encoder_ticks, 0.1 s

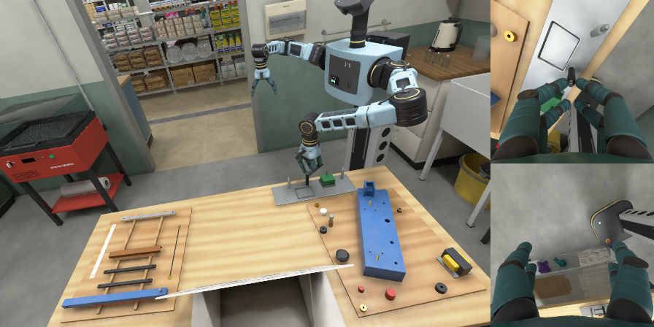R joints 115 87 -102 125 -81 100 69, 362 -341 239, 0 0 -100, -87 50 0, 112, tips 19 -66 131, 19 66 131, -19 66 131, -19 -66 131. L joints 96 54 -111 110 -92 74 -21, 439 215 85, -1 0 -100, 23 -97 0, 9, tips 19 12 131, 19 -13 131, -19 -10 131, -19 11 131. Torso joints 720. Base. Camera 925 904 770, -23 -77 -60, -91 39 -14
3360,3034,893,3475,1130,3190,2837,112,19,-66,131,19,66,131,-19,66,131,-19,-66,131,3135,2660,783,3303,996,2885,1812,9,19,12,131,19,-13,131,-19,-10,131,-19,11,131,720,0,0,2048

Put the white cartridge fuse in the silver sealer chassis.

3360,3035,893,3475,1130,3190,2837,112,19,-66,131,19,66,131,-19,66,131,-19,-66,131,3147,2666,791,3311,1007,2899,1812,18,19,16,130,19,-18,131,-19,-15,131,-19,15,131,720,0,0,2048
